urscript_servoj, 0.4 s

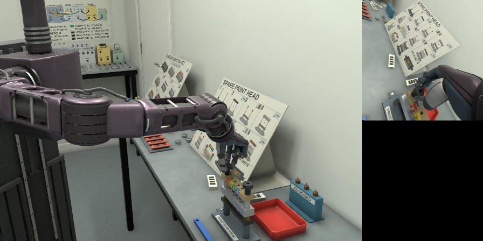R joints 90 14 -97 75 103 -47 -20, 544 101 154, 1 1 -100, 25 97 1, 14, tips 12 22 104, 24 48 105, 8 50 105, -8 34 53, -17 33 48. Torso joints 716. Base. Camera 802 -676 559, -42 84 -33, 90 44 -3
servoj([1.5663, 0.2479, -1.6902, 1.3123, 1.7982, -0.8183, -0.3505])
rq_move(210)
set_thumb([0.012, 0.022, 0.104])
set_index([0.024, 0.048, 0.105])
set_middle([0.008, 0.050, 0.105])
set_ring([-0.008, 0.034, 0.053])
set_little([-0.017, 0.033, 0.048])
set_torso([0.716])
set_base([0.000, 0.000, 0.0000])

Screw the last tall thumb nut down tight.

servoj([1.5675, 0.2495, -1.6908, 1.3174, 1.7980, -0.8191, -0.3482])
rq_move(255)
set_thumb([0.019, 0.063, 0.082])
set_index([0.015, 0.026, 0.094])
set_middle([0.004, 0.030, 0.094])
set_ring([-0.008, 0.034, 0.050])
set_little([-0.017, 0.033, 0.046])
set_base([0.000, 0.000, -0.0001])
